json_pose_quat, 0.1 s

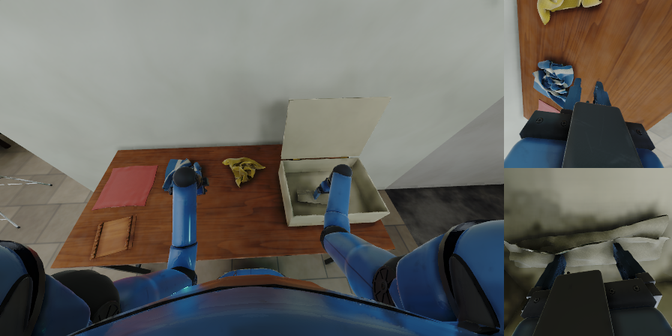R 515 -418 42, 0 1 -100, 5 -100 -1, 92. L 508 208 192, 37 0 -93, -91 -17 -37, 27. Base. Camera 104 -3 874, 60 -2 -80, -4 -100 0
{"right": {"position": [0.515, -0.418, 0.042], "rotation": [0.004, -1.000, -0.023, -0.002], "gripper": 0.092}, "left": {"position": [0.508, 0.208, 0.192], "rotation": [0.122, -0.752, 0.632, -0.146], "gripper": 0.027}, "base": [0.000, 0.000, 0.000]}

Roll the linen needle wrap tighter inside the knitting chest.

{"right": {"position": [0.522, -0.417, 0.040]}, "left": {"position": [0.509, 0.208, 0.192], "rotation": [0.122, -0.752, 0.631, -0.146]}}
